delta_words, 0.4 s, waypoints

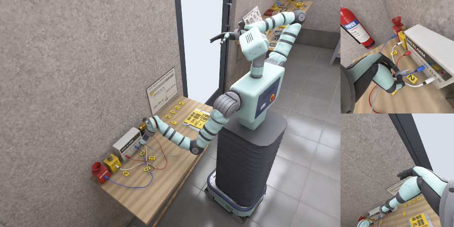R 215 595 1260, -84 23 -49, -46 16 87, 81, tips 13 -10 103, 18 89 104, 3 90 105. L -299 1068 895, -21 91 35, 57 -18 80, 3, tips 14 -27 91, 15 -46 92, 6 -38 53. Base. Camera 1186, -8 67 73, 99 11 0

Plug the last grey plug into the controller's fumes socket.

R right 0 tipaway 0 L left 39 down 45 near 39 tipaway 2 cw 1 tipright 2 close 3t501493497i501507496m500501501 B500500499
